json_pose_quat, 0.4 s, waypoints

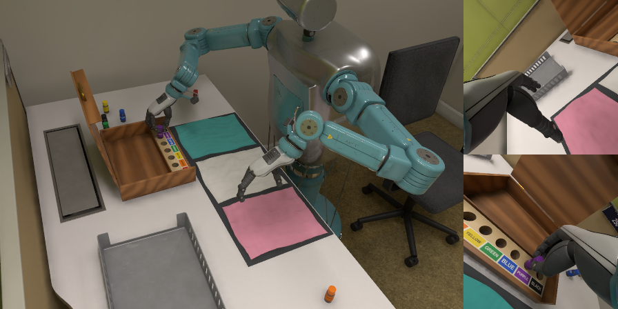R 575 -169 76, 2 -3 -100, 100 1 2, 11, tips 16 33 124, 21 56 125, 4 60 125. L 447 350 201, 0 0 -100, -100 0 0, 96, tips 15 12 123, 21 -106 124, 4 -106 125. Base. Camera 865 978 955, -35 -68 -65, -91 42 5
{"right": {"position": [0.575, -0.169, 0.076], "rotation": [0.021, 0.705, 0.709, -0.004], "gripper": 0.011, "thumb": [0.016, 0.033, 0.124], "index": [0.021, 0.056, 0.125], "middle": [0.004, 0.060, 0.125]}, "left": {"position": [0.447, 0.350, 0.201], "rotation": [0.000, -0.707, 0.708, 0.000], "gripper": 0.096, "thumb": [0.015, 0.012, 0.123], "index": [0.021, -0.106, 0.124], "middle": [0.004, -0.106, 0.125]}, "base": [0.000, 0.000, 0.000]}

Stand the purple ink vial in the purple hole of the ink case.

{"right": {"position": [0.575, -0.169, 0.066], "rotation": [0.014, 0.705, 0.709, -0.003], "gripper": 0.000, "thumb": [0.016, 0.041, 0.122], "index": [0.021, 0.051, 0.124], "middle": [0.005, 0.056, 0.124]}, "left": {"position": [0.448, 0.350, 0.200], "rotation": [0.000, -0.707, 0.707, 0.000]}}
